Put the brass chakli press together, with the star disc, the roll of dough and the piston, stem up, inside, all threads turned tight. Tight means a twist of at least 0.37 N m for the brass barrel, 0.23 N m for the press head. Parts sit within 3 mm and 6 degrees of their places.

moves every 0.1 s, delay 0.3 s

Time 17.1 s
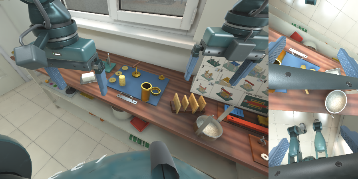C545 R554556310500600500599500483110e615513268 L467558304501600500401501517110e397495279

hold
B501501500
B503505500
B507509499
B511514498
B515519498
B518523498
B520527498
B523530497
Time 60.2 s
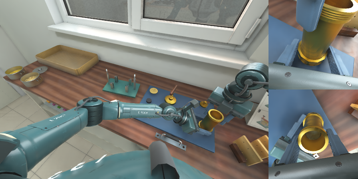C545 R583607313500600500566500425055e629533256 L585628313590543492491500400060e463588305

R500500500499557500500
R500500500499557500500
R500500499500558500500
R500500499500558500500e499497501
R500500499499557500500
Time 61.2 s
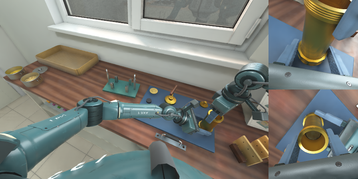C545 R583608313501600500404501471055e629533256 L585628313590543492491500400060e463588305

R499500500499557500500
R499500499499557501500e499497501
R499500499500558501500
R499500499500557500500
R499500500499557500500
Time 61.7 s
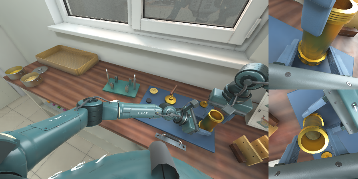C545 R583608313501600500425501566055e629532256 L585628313590543492491500400060e463588305

R499500500500557501500e500498499
R499500500500557501500
R499500500500553500500
R499500500500535500500
R499500500500514500500
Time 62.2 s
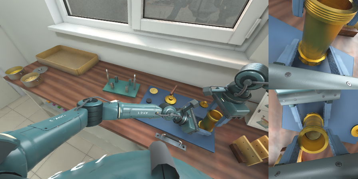C545 R583608313500600500517500599055e629531256 L585628313590543492491501400060e463588306

hold
hold
R499500500500500501510
R499500500500500501509
R500500500500500500500
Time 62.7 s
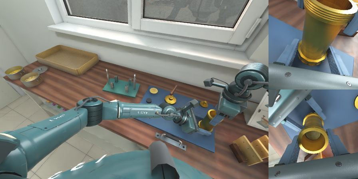C545 R583608313500600500555500583055e629531256 L584628313590543492491500400060e463588305

hold
hold
hold
R501500500500477500500
R501500500500454500500e500498500
R500500500500444500500
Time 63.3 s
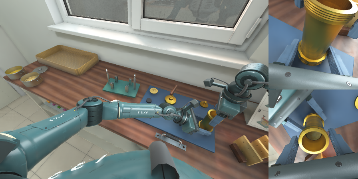C545 R583608313500600500556500583064e629531256 L585628313590543492491500400060e463588306

R500499501500443500500
R500500500500443500500
R500500500501443500500e501500498
R500500499501442500500
R501500500500442500500
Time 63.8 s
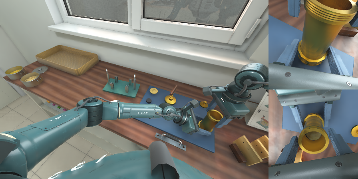C545 R583608313500600499477501597064e629532256 L585628313590543492491500400060e463588305

R501500500500443500500
R500500500500443500500e500499500
R500500500500443500500
R500500500500442500500
R500500500500443500500
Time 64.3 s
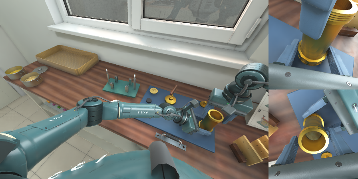C545 R583608313500600500405500531064e629532256 L585628313590543492491500400060e463588305

R500500500500443500500e500499500
R500500500500443500500
R500500500500443501500
R500500500500443501500
R501500500500443500500e500499500
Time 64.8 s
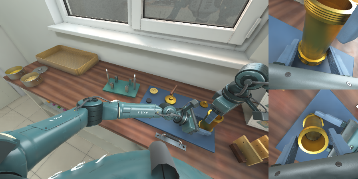C545 R583608313501600500424500435064e629532256 L585628313590543492491500400060e463588305

R500500500501443500500
R500500500500443500500
R500500500500443500500
R500500500500446500482e500500500
R500500500500465500500
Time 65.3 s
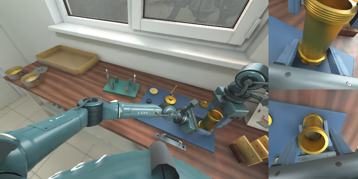C545 R583608313500600500516500401064e629534256 L585629313590543492491500400060e463588305

R500500500500486500500
hold
R500500500500504500500
R500500500500522500500
R500500500500542500500e499498501
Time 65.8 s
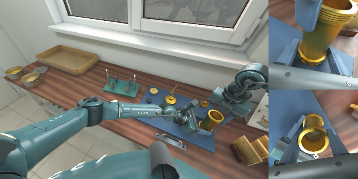C545 R583608313500600500570500429055e629534256 L585628313590543492491500400060e463588305

R500500500500553500500
R500500500500555500500
R500500500500554500500
R500500500500555500500e499497501
R500500500500555500500
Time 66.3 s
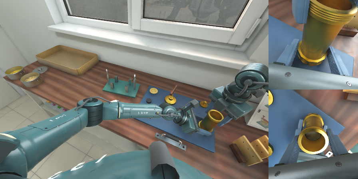C545 R583608313500600500518500402055e629533256 L585628313590543492491500400060e463588305

R500500500500555500500
R500500500500555500500
R500500500500556500500e499499501
R500500500500556500500
R500500500500555500500
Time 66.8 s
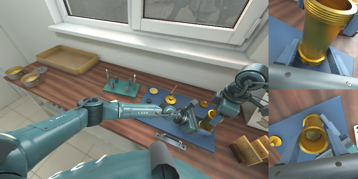C545 R583608313500600500429500430055e629533256 L585628313590543492491500400060e463588305

R500500500500555500500e499497501
R500500500500551500500
R500500500500533500500
hold
R501500501500505500500
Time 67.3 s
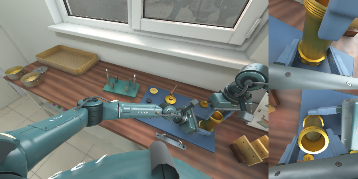C545 R583608313500600500402500521055e629532256 L585628313590543492490500400060e463588305

hold
R501500501500504500511
hold
hold
hold
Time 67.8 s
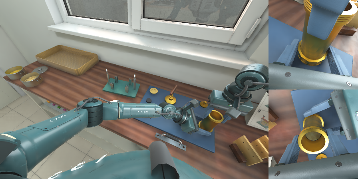C545 R583608312500600500407500537055e629532256 L584628313590543489488500401060e463588305

hold
hold
R500486500
R501474503500497500500
R507474516500485500500
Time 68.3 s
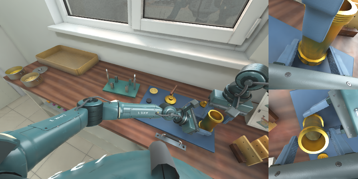C545 R583608313500600500408500540066e629532256 L585628313590543492491500400060e463588305

R513485531500472499469
R518499544500464499500
R520511550500461499500e483503531
R521521551500460500500
R520527548501461500500
